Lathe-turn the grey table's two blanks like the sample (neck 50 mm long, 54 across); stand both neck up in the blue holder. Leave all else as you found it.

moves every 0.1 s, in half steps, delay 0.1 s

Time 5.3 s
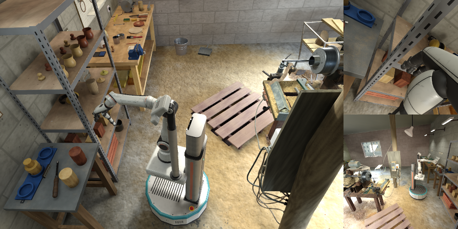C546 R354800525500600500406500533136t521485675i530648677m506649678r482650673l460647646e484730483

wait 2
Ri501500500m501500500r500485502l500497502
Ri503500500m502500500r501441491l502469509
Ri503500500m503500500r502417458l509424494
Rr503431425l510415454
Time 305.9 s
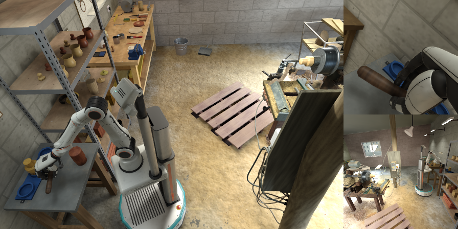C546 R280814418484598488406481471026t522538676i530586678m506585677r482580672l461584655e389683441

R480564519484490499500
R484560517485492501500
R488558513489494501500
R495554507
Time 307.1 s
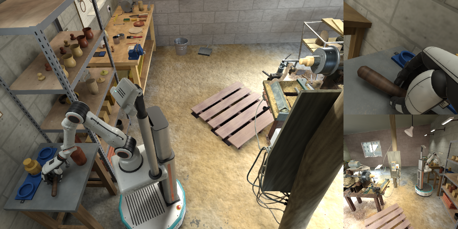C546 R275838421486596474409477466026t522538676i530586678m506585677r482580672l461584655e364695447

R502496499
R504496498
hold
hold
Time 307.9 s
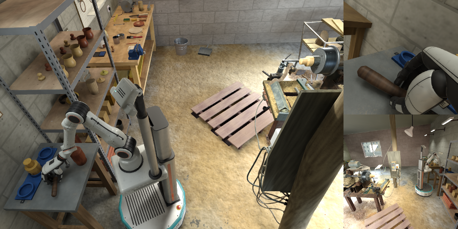C546 R275837421486596474409478466026t522538676i530586678m506585677r482580672l461584655e364695447

R501502502501500502500
R502504499
R502504499
R503504501
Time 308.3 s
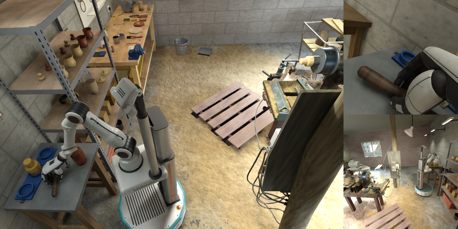C546 R275839421486596474409477466026t521538676i530586678m505585677r483580672l461584655e363696447

R503504501
R503504501
R503506501
R502498499
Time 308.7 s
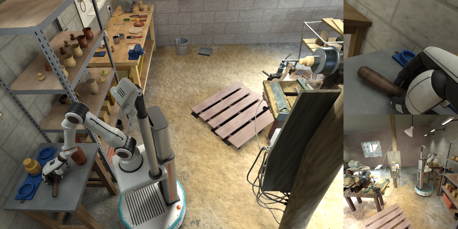C546 R275839421485596474409477465026t521538676i530586678m505585677r483580672l461584655e363696447

hold
R502498499
hold
hold
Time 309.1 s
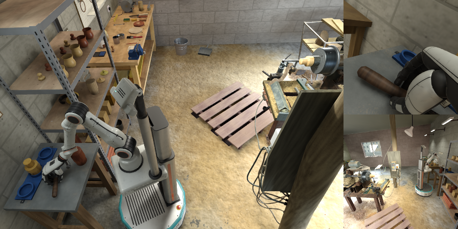C546 R275839421486596474409477466026t521538677i530586678m505585677r483580672l461584655e363696447

hold
hold
hold
hold
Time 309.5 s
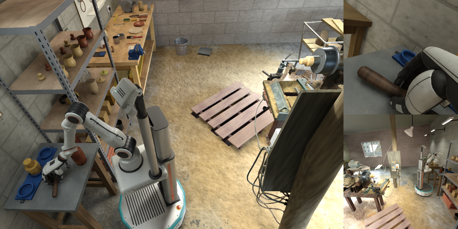C546 R275839421486596474409477466026t521538677i530586678m505585677r483580672l461584655e363696447

Rt499517496i499492498m501495498r500498499
Rt500503500i500499500m500499500r500499500
Rt500499500i500501500m500501500r500501500l500501500
Rt500499500i500502500m500502500r500502500l500502500
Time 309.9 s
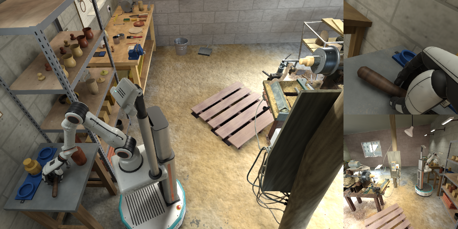C546 R275839421486596474409477466028t522536677i530586678m506586677r483581672l461584655e363696447

Rt500499500i500502500m500502500r500503500l500503500
Rt500498500i500503500m500503500r500503500l500503500
Rt500494499i500509500m500509500r500510500l500510500
Rt500492499i500512500m500513500r500516500l500516500
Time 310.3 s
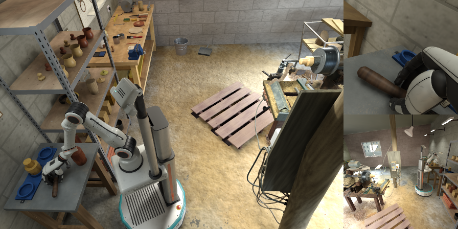C546 R275839421486596474409477466034t522534677i530590678m506589677r483584672l461587655e363696447

Rr500515500l500516500
Rt500495500r500509500
hold
Rt500498501
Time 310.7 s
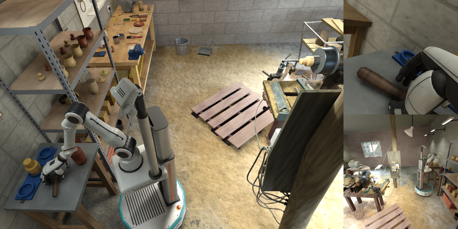C546 R275839421486596474409477466051t522528676i530601678m505601677r483601672l460604655e363696447

hold
Rt499499501
Rt499500501
Rt499500500
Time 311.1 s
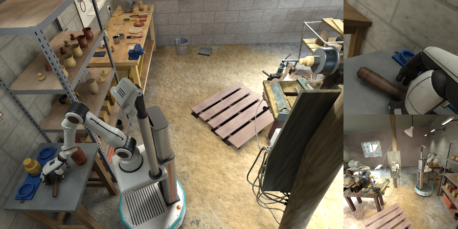C546 R275839421486596475409477466052t522528677i530601678m505601677r483601672l460605655e363696447

R501494502
R501472502
R501448502498500501500t500502500
R503430501496500502500t500504500
